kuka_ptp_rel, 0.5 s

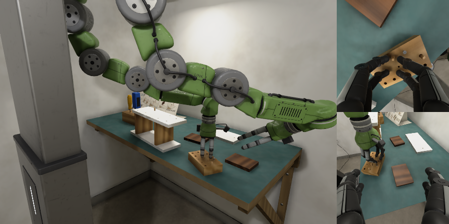R joints 39 19 43 18 95 -131 24, 530 -328 169, 18 78 -60, 97 -23 0, 126, tips 18 -79 144, 18 79 144, -18 79 144, -18 -79 144. L joints -40 21 35 24 151 96 -135, 477 -137 54, 0 0 -100, -82 -57 0, 16, tips 18 16 147, 18 -16 147, -18 -15 147, -18 16 147. Torso joints 787. Base. Camera -263 -646 503, 67 69 -28, 72 -70 0

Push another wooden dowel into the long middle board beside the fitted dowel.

L: PTP_REL {A1 0.08, A2 0.14, A3 -0.22, A4 -0.08, A5 0.09, A6 -0.21, A7 0.01}
L: GRIP(7.2)
L: SET_thumb({thumb_x 0.0, thumb_y -4.6, thumb_z -0.1})
L: SET_index({index_x 0.0, index_y 5.7, index_z -0.1})
L: SET_middle({middle_x 0.0, middle_y 4.8, middle_z 0.3})
L: SET_ring({ring_x 0.0, ring_y -4.8, ring_z 0.3})
